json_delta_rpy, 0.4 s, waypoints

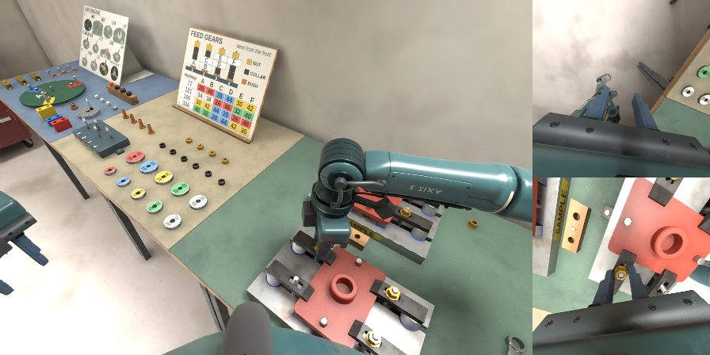R 392 -129 951, 1 -1 -100, -100 5 -1, 25. L 319 355 1032, 0 0 -100, 86 -52 0, 41. Base. Camera 112 -5 1407, 72 -4 -69, -5 -100 0

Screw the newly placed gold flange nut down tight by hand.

{"right": {"position": {"x": 0.7, "y": 0.2, "z": 0.5}, "rotation": {"roll": 0.2, "pitch": 0.3, "yaw": 50.5}}, "left": {"position": {"x": -0.1, "y": 0.3, "z": -0.1}}, "base": {"forward": 0.1, "left": 0.0, "turn_left": 0.0}}
